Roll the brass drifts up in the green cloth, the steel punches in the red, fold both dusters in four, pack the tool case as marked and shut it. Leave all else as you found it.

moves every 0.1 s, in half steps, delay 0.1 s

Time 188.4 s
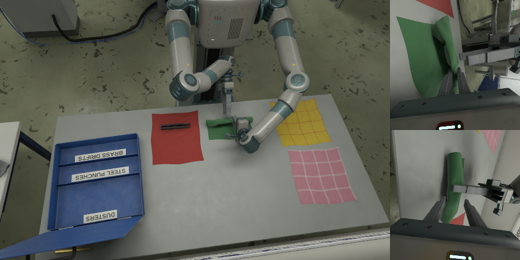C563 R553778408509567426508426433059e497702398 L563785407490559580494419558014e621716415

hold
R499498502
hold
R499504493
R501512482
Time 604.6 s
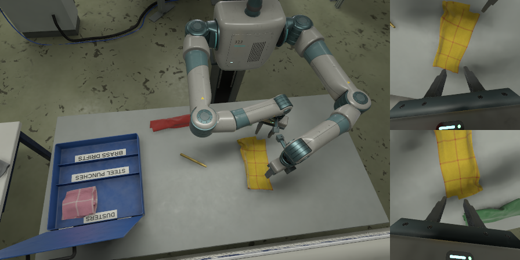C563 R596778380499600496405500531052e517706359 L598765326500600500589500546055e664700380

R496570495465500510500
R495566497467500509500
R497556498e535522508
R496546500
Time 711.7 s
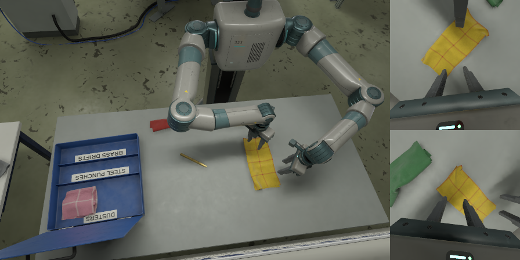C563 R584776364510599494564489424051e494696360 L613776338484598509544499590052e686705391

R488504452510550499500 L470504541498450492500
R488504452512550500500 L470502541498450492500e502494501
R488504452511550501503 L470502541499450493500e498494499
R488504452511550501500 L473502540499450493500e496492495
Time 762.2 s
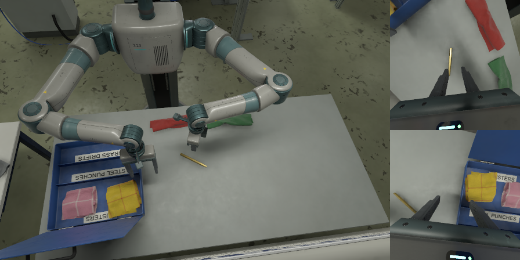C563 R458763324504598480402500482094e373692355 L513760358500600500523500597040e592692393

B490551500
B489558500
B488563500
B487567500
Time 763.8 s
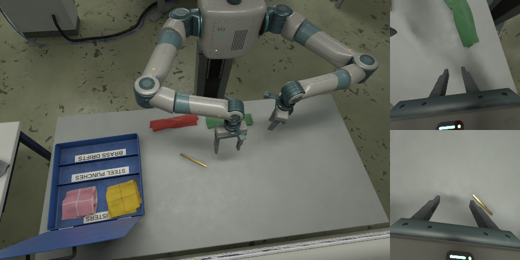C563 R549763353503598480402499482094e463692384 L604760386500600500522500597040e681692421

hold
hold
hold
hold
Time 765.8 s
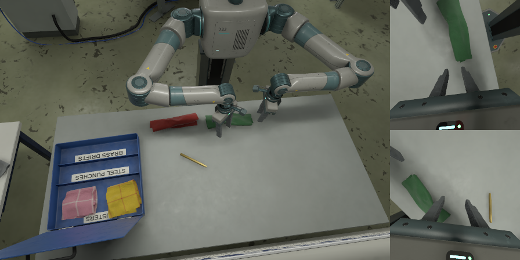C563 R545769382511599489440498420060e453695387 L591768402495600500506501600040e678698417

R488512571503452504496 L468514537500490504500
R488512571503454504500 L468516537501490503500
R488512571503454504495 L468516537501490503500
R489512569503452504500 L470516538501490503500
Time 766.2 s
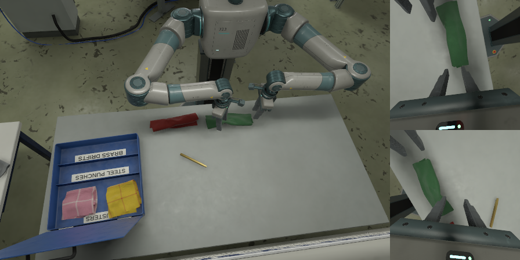C563 R543771393512599493461498408051e452697387 L587770407493600499500501600040e675700415

R489512569503452502495 L469514535500488504500
R489512569503452502500e502506501 L470514538500488504500
R488512571503452502496e501502498 L470514538500488504500e478512486
R489512569503452504500 L470514538501490503500
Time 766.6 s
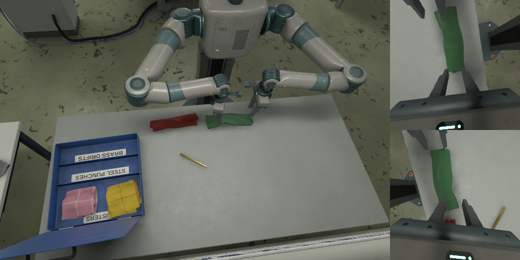C563 R542773403512599497485499401042e452698387 L582773413491600499494501600040e672703413

R487510568501454503500 L471514536501490503500
R489510560501460503500 L474512531501492503500
R492508548502470501500 L479510525501492503500
R495504529502480501500 L487506516501496503500
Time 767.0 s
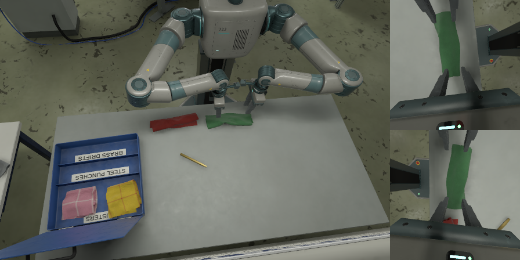C563 R540775412511599500507499400042e453698387 L578775417490599498489500599040e669704410

R497502517502490501497
L497500505
hold
hold
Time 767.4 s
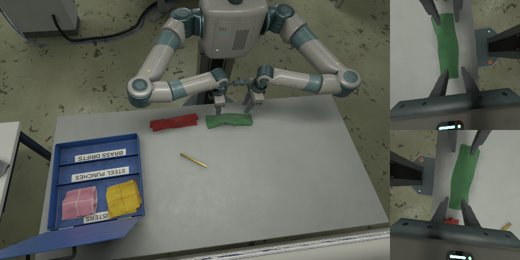C563 R540775414510599501512500401039e453699387 L577775418489599499488500599040e668705410

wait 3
R499500502500508500500 L503500502500492500500
R496502500499516502500 L507502499499482497497
R491504500499528502500 L512506500499470497500
R488508500498538503497 L514508499500460496500
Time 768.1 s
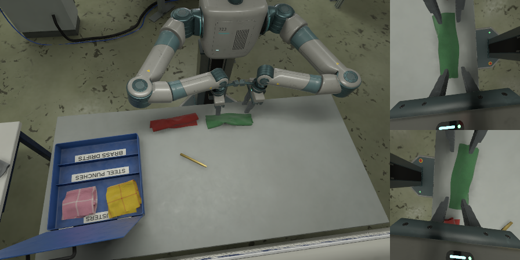C563 R539776414510600501506500400039e453699387 L578776418490599498481500598040e668705410

R487510499500546504500 L517510498500454496500
R487510499499548506500 L519510499501452494500
R487510499499550506500 L520510497501452494500
R487510499499550506500 L519510499501452494497
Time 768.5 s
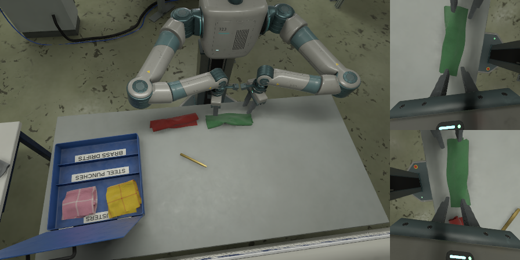C563 R537777413507600498481499402036e454700387 L580777418493600496458500591037e669707411

R487510502500550504500 L519510499498450495500
R487510502500550504496 L518510501498450495500
R487510502497550505500 L516510500498450495500
R490510501497548505500 L514510499500450496500
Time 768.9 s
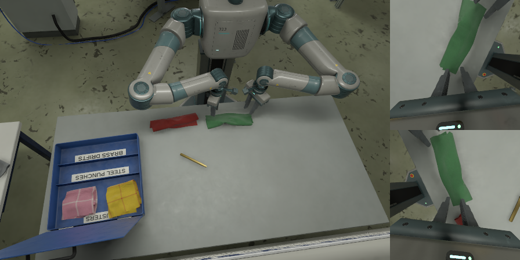C563 R535779413504600496456498410032e454702387 L583779417497600495436502577034e669709411

R490512501498548503500 L512512500499452497500
R493512501497548501500 L509512500498452499497
R495514502497550498500e499516502 L506514501496454500500
R496514503495550497497 L503514504494456503500
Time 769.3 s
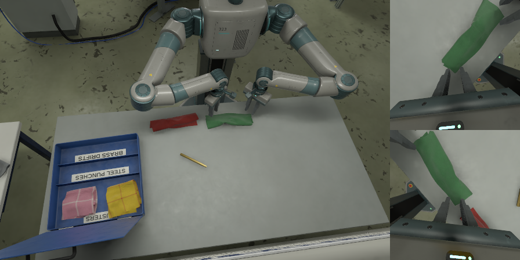C563 R534781413502600494435497424032e455705386 L585781417500600494419503558031e669711411

R500514504496550495500 L501514503491458504500
R502516505496550495500 L499514502491458504500
R502516505494548494500 L497516501491458504500
R503516504494548494500 L496516503491458504497
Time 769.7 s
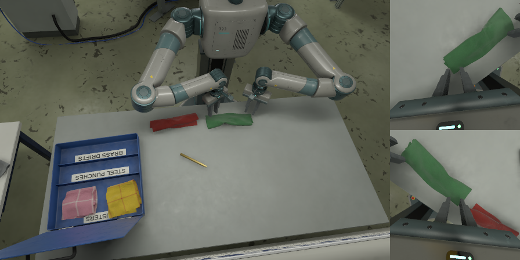C563 R534783413502600491417497444029e456708386 L585784417500599490408504538031e669715412

R503516504494548494500 L495516504490456506500e495526502
R504516505494550494497 L495516504490456506500
R503516506494550494500 L495516504490456506500
R502518505494548494500 L496516503492458507500
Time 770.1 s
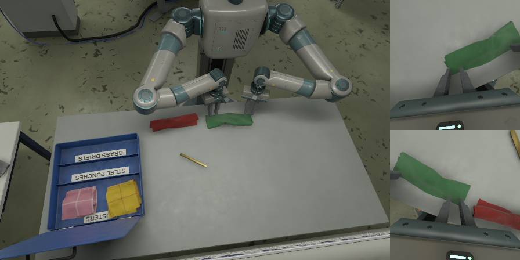C563 R535786414502599488406498467026e457714387 L584786417500599484401502516028e667719412

R502520505494544494500 L496518503493464505500
R503522504496536495500 L496522503494470503500
R502528505497524498500 L495528504496480503500
R500530504 L499532506
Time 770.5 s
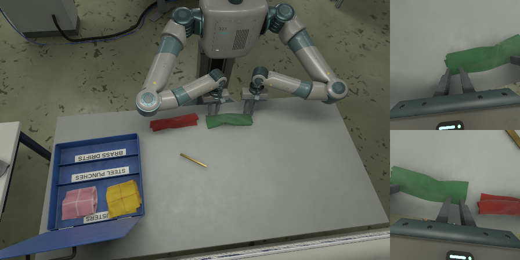C563 R535790414502599485401500487026e458719387 L584790417501598481400500499028e666725412

R500528504 L500528504
R500522504 L500522504
R501514503 L500514504
hold
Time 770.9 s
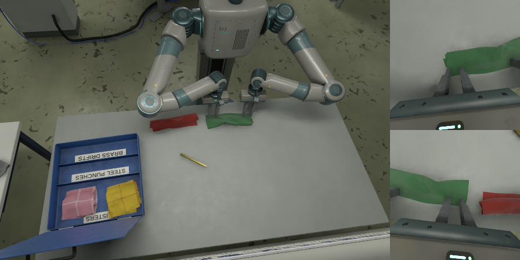C563 R535794414501599484401500489026e459723388 L584794418501598481400500497028e666728413

L499502502498500499497
L499500502498500499496
hold
L499498502500500500503
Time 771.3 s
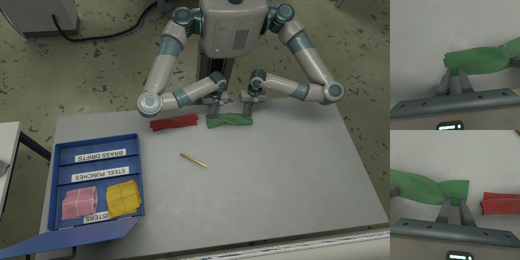C563 R535794414501599484401500489026e459723388 L584794418501598481400500497024e665729413

hold
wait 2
R499500502 L501502503
R501504503 L501506503
R501506503 L502508501
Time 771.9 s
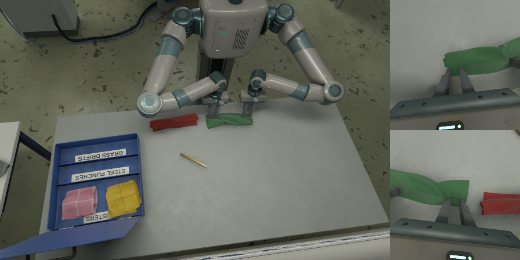C563 R535794414501599484401500489026e458723388 L584794418501598481400500497027e666729414

R501508503 L500508500
L500508500
hold
R502506501500500500495 L499506502500500500495
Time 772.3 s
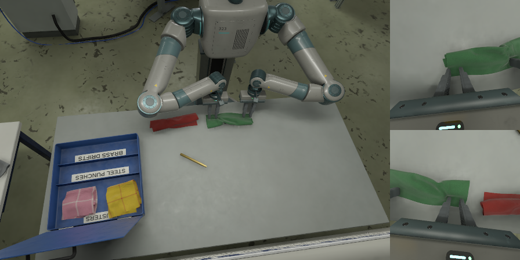C563 R535794414502599484401500489026e458723388 L584795418501598481400500497027e666729414

R502504501 L497504501
R503504502500500500496 L495504502500500500494
R505504503
R505504503500500500495 L495504502500500500496
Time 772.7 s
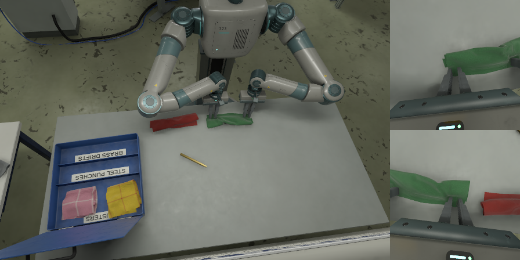C563 R535794414502599484401500489017e459724388 L583795418501598481400500497017e665729413

R508504502 L493504501
R508502502500500500494 L490504501500500500493
R512502502500500500494 L487504502500500500493
R511504504 L487504502
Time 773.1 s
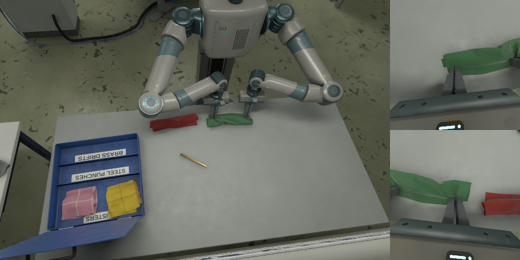C563 R537794414502599484401500489007e460724388 L582795417501598481400500497003e664729413

R510504503 L490504501500500500495
hold
hold
hold
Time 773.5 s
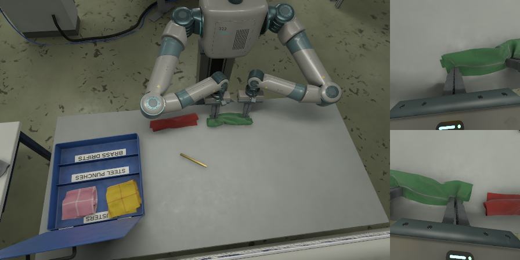C563 R538794415501599484401500489007e462724387 L581795417501598481400500497002e663730412

hold
R502502501 L499502502502498501500
R502498501503500499500 L499500502503496502500
R502496501 L498496499506492501500
R503492499504500500500 L498492499506490501500
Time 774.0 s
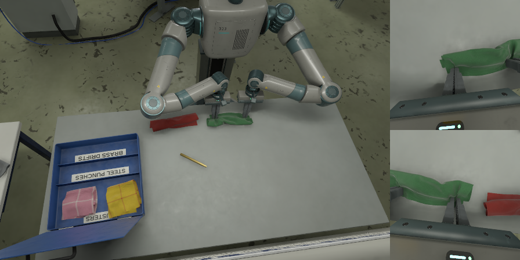C563 R538794415501599485401500489007e462724387 L581795417501598482400500495002e663730412

R501488498 L499488497507488499500
R502484497504498500500 L499484497509490500500
R500482496505498498500 L500482496509490500500
R501478494507498499500 L499478493509492500500
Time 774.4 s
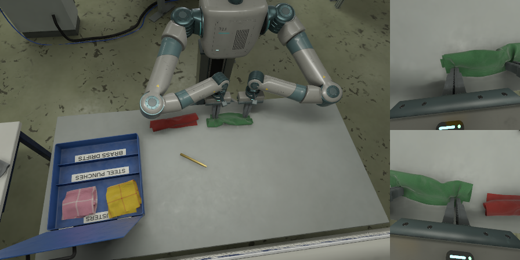C563 R538793414501599487401500488006e461722387 L581793417501599487401500490002e663728412

R501476489507500499500 L501476489509494500500
R502472485509500500500 L502474485509498500500
R504472481509500500500 L504472481510498503500
R503472479511500501500 L504472481510500503500
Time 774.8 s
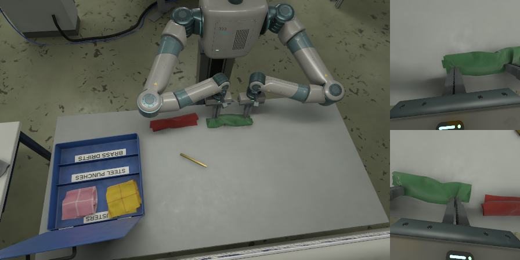C563 R538789412502600492401501488006e459719387 L581789414501600491401500488002e664725411

R504472477511500501500 L503472479511500501500
R505474475511500501500 L504474477511500501500
R504476472511500501500 L503476474511500501500
R504478468511500501500 L504478472512500502500
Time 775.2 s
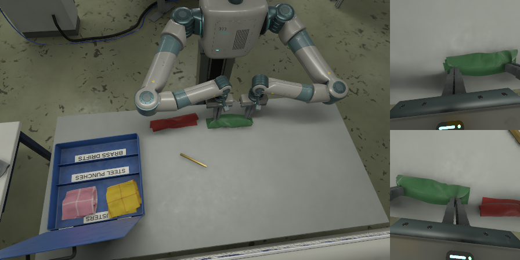C563 R539785408501600498401500488006e457715387 L582785411500600497401500488002e666722411

R504482468512500502500 L504480468512500502500
R503484465513500501500 L505484466512500502500
R504486463513500501500 L503486465512500502500
R504488463513500501500 L503488465512500502500
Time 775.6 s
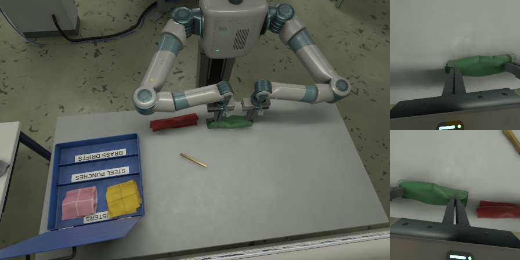C563 R540783402500600504401500488006e456713387 L582783406499600504401500488002e667719412

R504490463513500501500 L503490465513500501500
R504494463512500502500 L505494466513500501500
R505498462512500502500 L506500464513500501500
R506504464513500501500 L504504463514500503500
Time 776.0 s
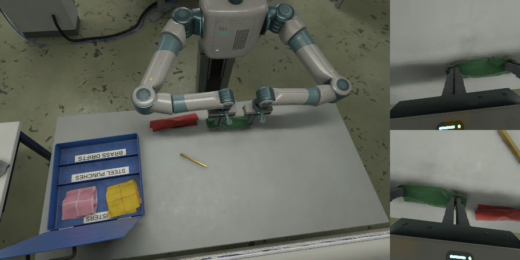C563 R540782396499599512401500488006e456712387 L583782400499599512401500488002e666718411

R506506464515500502500 L504506463514498503500
R504510463515500502500 L503508465514498503500
R504510463515500502500 L505510466515500502500
R503510465512500502500 L505512466513500501500
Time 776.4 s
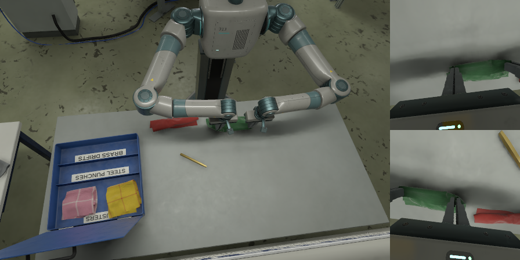C563 R541783391498598520401501488006e458713386 L584783394497598520401500487002e665719410

R502510471511500501500 L504510472511500501500
R503508479508500502500 L503506479509500500500
R502504488 L502502488
Re506494497
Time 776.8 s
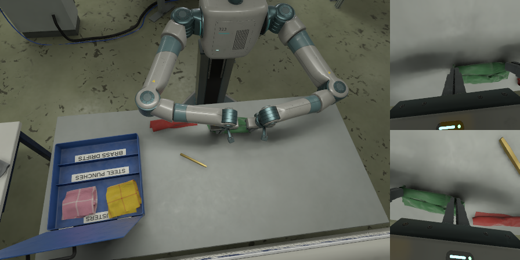C563 R541785386497597525401500488006e460714386 L584785390497597525401500488002e663720410

hold
hold
hold
hold
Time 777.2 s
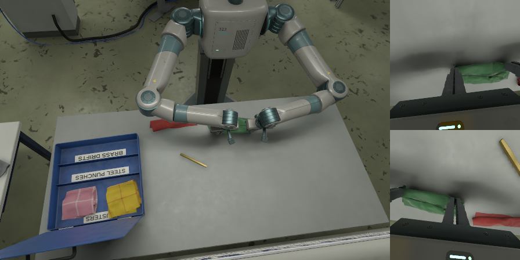C563 R541785386497597525401500488006e460713385 L584785390497597526401500488002e663720409

R501502494503500499500 L501502494
R501504487 L502504488502500501500
R505508475504500500500 L504508477504500500500
R504512468506500501500 L504512468506500501500
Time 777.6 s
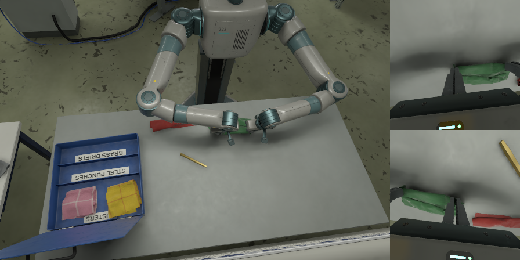C563 R542785384497596527401500488006e461714385 L584785388497596527401500488002e662721409

R505512462506500501500 L505512462506500501500e479500488
R506512457506500501500 L506512457506500501500
R506510453504500500500 L507510451
R507506447 L508506445
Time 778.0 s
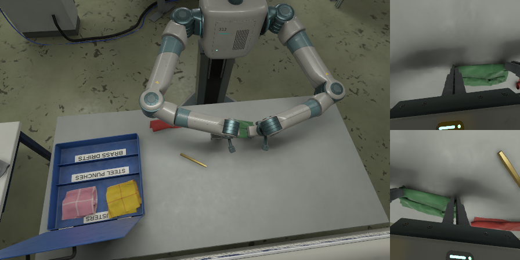C563 R543787378497595530401500488006e464715385 L585788382496595530401500488002e659721408

R507504442 L508504440
R507502438 L509502439
R508500436 L507500438
R508500436 L508500436
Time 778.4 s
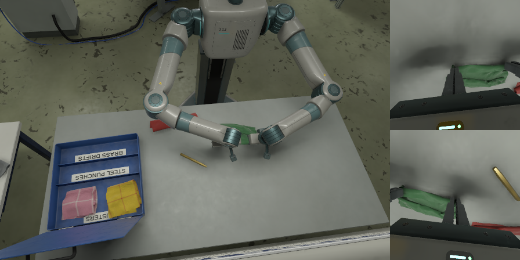C563 R544788369497595531401501488006e469715383 L586788372496595531401500488002e655720405

R508498436 L508498436
R507500438 L508498436
R507500438 L509498439
R507498438 L509498439
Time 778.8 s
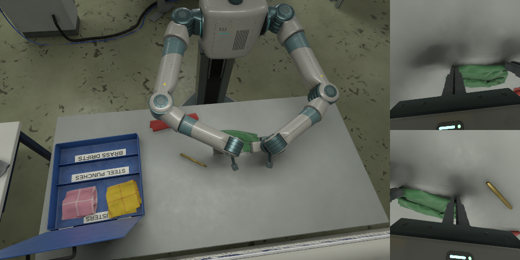C563 R545788359497595531401501488006e475715382 L588788362496595531401500488002e650719403

R506494439e551490492 L508496440
R508490445 L508490445
R504480461496500500500 L505480462497500498500
R502472480 L504472481494500499500e487480490
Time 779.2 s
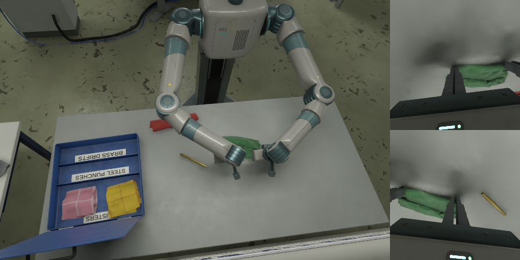C563 R546788350497595531401501488006e481714381 L589788354496595531401500488002e644718400

R498464499493500501500 L500466500e504476497
R499462511494500499500 L499464511494498499500
R497464517494500499500 L497464517
R497468517 L497466517496500500500
